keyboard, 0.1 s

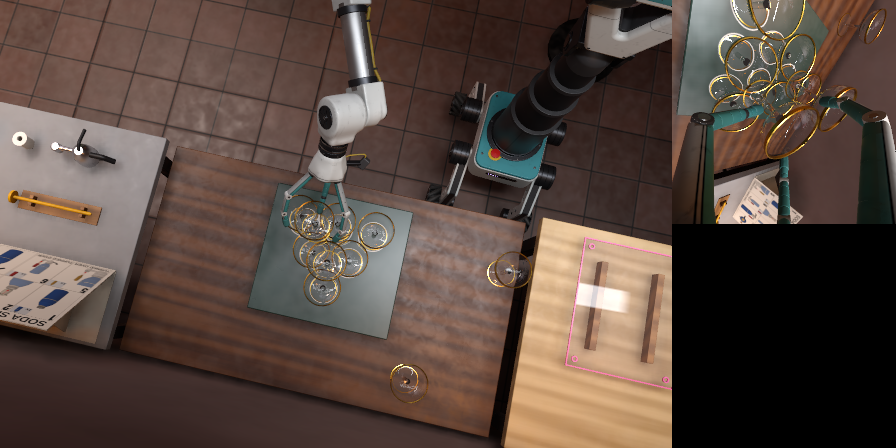R -58 1281 222, -20 77 -60, -24 -64 -73, 104, tips 0 -42 200, 58 33 200, -58 33 200. Base. Camera 1517, -1 99 17, 100 1 0

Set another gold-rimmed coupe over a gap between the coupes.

> d2 r7 w3
